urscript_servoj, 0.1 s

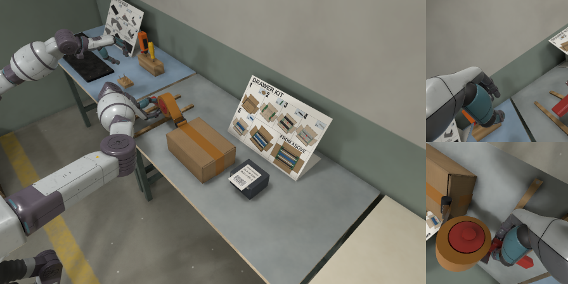R joints 108 -11 -92 63 29 -88 -103, 888 260 101, 99 -11 -8, -10 -22 -97, 15, tips 18 39 153, 28 75 154, 5 75 155. L joints 70 68 -20 101 58 -48 18, 838 511 273, 50 -4 -86, -86 7 -50, 36, tips 21 -30 153, 30 -86 155, 5 -86 154. Torso joints 390. Base. Camera 361 -809 1009, 44 55 -71, 78 -63 0
servoj([1.8901, -0.1931, -1.6017, 1.1006, 0.5106, -1.5366, -1.7974]) # right
rq_move(222) # right
set_thumb([0.018, 0.039, 0.153]) # right
set_index([0.028, 0.075, 0.154]) # right
set_middle([0.005, 0.075, 0.155]) # right
servoj([1.2163, 1.1798, -0.3532, 1.7560, 1.0036, -0.8354, 0.3145]) # left
rq_move(178) # left
set_thumb([0.021, -0.030, 0.153]) # left
set_index([0.030, -0.086, 0.155]) # left
set_middle([0.005, -0.086, 0.154]) # left
set_torso([0.390])
set_base([0.000, 0.000, 0.0000])

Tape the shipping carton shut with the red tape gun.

servoj([1.8907, -0.1974, -1.6011, 1.0961, 0.5108, -1.5372, -1.7983]) # right
rq_move(255) # right
set_thumb([0.013, 0.073, 0.139]) # right
set_index([0.029, 0.052, 0.145]) # right
set_middle([0.007, 0.058, 0.147]) # right
servoj([1.2151, 1.1810, -0.3524, 1.7573, 1.0036, -0.8349, 0.3154]) # left
rq_move(177) # left
set_index([0.030, -0.086, 0.154]) # left
